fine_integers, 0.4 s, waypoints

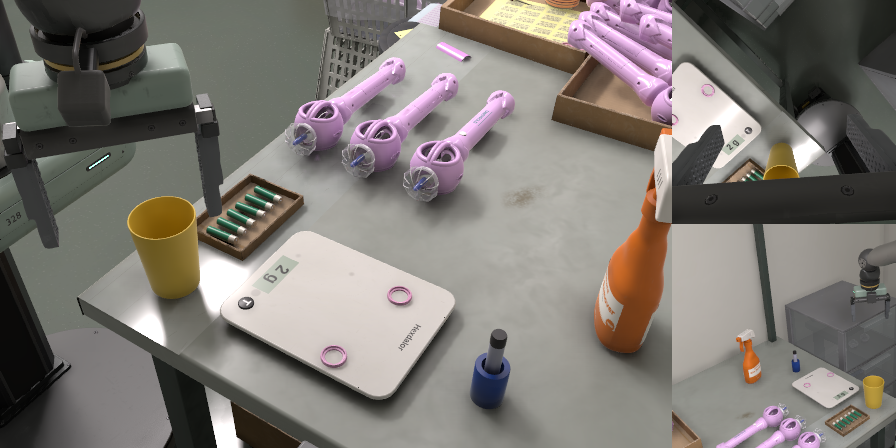R 484 -105 262, 1 -3 -100, -63 -77 1, 110. Camera 842 -370 611, -42 63 -66, 84 54 -1
48368,-10515,26158,29360,-10485,365,11000

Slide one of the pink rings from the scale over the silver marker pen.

53335,-3846,23488,30338,-7095,2895,11000
